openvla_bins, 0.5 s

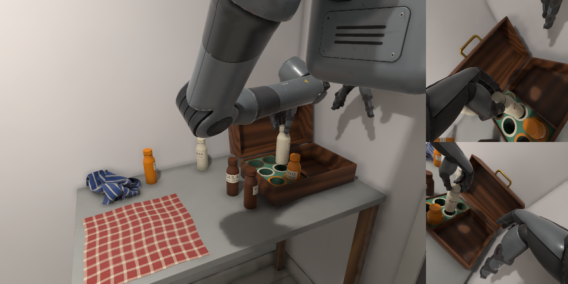R 459 -107 884, 3 92 40, -56 -31 77, 96, tips 17 -13 122, 29 106 124, 6 107 125, -18 107 121. L 238 -49 890, 5 91 40, 7 40 -91, 22, tips 16 -27 123, 25 -66 125, 6 -65 124, -14 -58 120. Camera 537, -3 -92 -40

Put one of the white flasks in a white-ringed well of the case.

128 128 128 128 128 128 255 128 128 128 128 128 128 128 128 128 128 128 128 127 146 137 130 129 125 17 128 128 128 128 128 128 128 128 128 128 128 128
